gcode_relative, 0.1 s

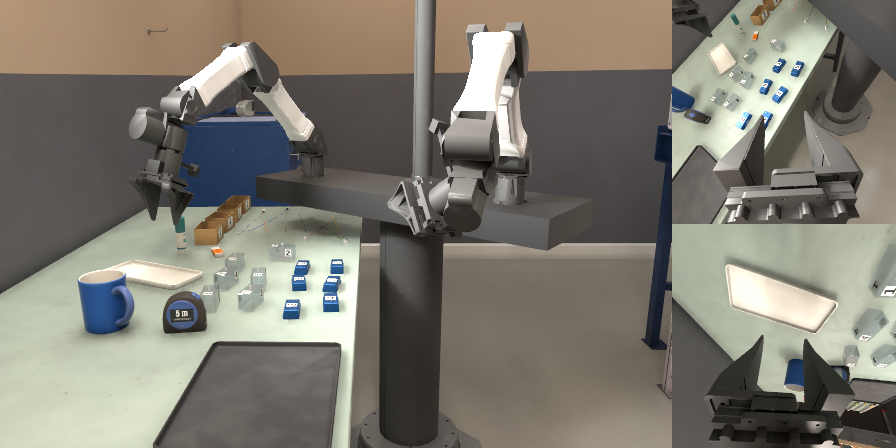R 566 -269 132, 37 3 -93, -40 91 -13, 54. L 391 253 202, -12 -80 -59, -94 28 -18, 54. Camera 1265 873 428, -72 -65 -24, -67 74 -2

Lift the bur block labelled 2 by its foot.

T1 G91 G1 X4.6 Y23.7 Z-3.3 A0.7 B-0.9 C1.4 S54.0
T2 G91 G1 X1.3 Y-4.2 Z-1.3 A-0.9 B1.8 C1.2 S54.0
